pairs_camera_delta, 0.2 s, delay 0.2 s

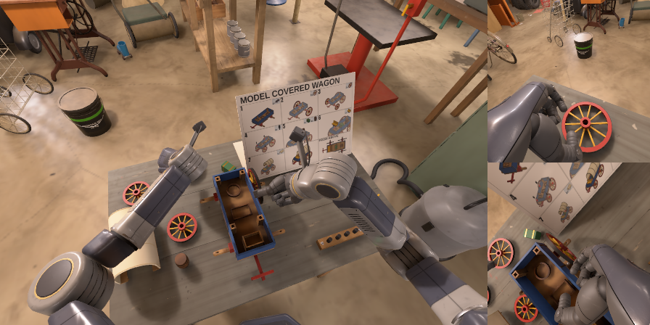R 39 79 627, -82 36 44, 45 -5 89, 20, tips 17 23 106, 17 72 108, 6 43 75, -10 41 66, -21 39 60. L -197 1 780, 15 23 96, 93 30 -22, 20, tips 16 -23 107, 17 -72 108, 6 -44 74, -10 -40 66, -21 -39 60. Base. Camera 731, 2 -58 -81

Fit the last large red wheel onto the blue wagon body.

R: position x=+1 y=+0 z=+0 rotation rx=-0.1 ry=-0.1 rz=+0.0 grip=+1 thumb thumb_x=+0 thumb_y=+0 thumb_z=+0 index index_x=+0 index_y=-1 index_z=+0 middle middle_x=+0 middle_y=+0 middle_z=+0 ring ring_x=+0 ring_y=+0 ring_z=+0 little little_x=+0 little_y=+0 little_z=-1 | L: position x=-11 y=+8 z=+53 rotation rx=+0.3 ry=-2.4 rz=-2.1 grip=-1 thumb thumb_x=+0 thumb_y=+0 thumb_z=+0 index index_x=-1 index_y=+0 index_z=+1 middle middle_x=+0 middle_y=+0 middle_z=+0 ring ring_x=+0 ring_y=-1 ring_z=-1 little little_x=+0 little_y=+0 little_z=+0 | base forward=+0 left=+0 turn_left=+0.0
